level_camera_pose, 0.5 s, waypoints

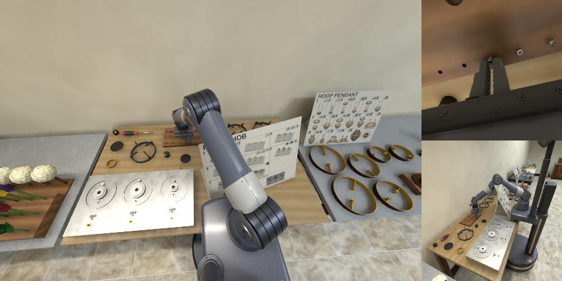R -158 739 538, 1 100 -1, 100 0 8, 8. Base. Camera 778, 0 81 59, 100 0 0
R461685384501600499600500508008 B500500500

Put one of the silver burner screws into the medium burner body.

R451663375500600500598500518000
